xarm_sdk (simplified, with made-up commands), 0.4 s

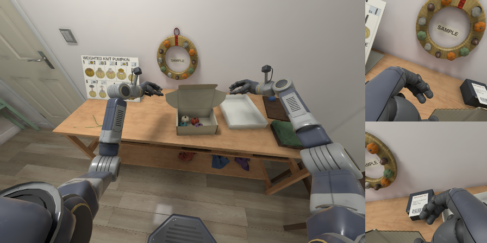R 753 -194 1025, 13 81 -58, 99 -15 0, 30, tips 15 25 124, 24 70 125, 6 69 125, -10 40 66, -22 39 59. L 688 207 1024, 37 -73 -57, -89 -46 0, 28, tips 15 -26 124, 24 -69 125, 6 -69 125, -10 -40 66, -21 -39 59. Base. Camera 115 10 1399, 69 9 -72, 12 -99 0
right.set_servo_cartesian([753.1, -193.9, 1024.9, 179.9, -54.8, 81.3])
right.set_gripper_position(266)
right.move_thumb(14.8, 24.6, 123.7)
right.move_index(23.7, 69.9, 125.1)
right.move_middle(6.4, 69.2, 124.9)
right.move_ring(-9.8, 40.3, 65.7)
right.move_little(-21.7, 39.3, 59.3)
left.set_servo_cartesian([688.4, 207.4, 1024.2, 179.6, -55.0, -62.6])
left.set_gripper_position(250)
left.move_thumb(15.1, -25.7, 124.1)
left.move_index(23.7, -69.0, 125.4)
left.move_middle(6.1, -68.8, 125.0)
left.move_ring(-9.8, -40.1, 65.6)
left.move_little(-21.0, -39.2, 59.3)
base.move(0.0, 0.0, 0.0)

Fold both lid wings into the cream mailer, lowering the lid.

right.set_servo_cartesian([756.1, -162.4, 1001.4, 180.2, -55.2, 80.7])
right.set_gripper_position(236)
right.move_thumb(15.2, 25.6, 124.5)
right.move_index(24.2, 68.4, 125.6)
right.move_middle(6.4, 68.7, 125.7)
right.move_ring(-9.7, 40.3, 66.0)
right.move_little(-21.1, 39.3, 59.3)
left.set_servo_cartesian([703.1, 174.6, 1000.9, 180.2, -55.2, -63.4])
left.set_gripper_position(247)
left.move_thumb(15.2, -25.1, 124.0)
left.move_index(23.1, -67.4, 124.9)
left.move_middle(6.1, -69.3, 125.0)
left.move_ring(-9.9, -40.0, 65.7)
left.move_little(-21.4, -39.2, 58.6)
base.move(0.1, -0.1, 0.0)
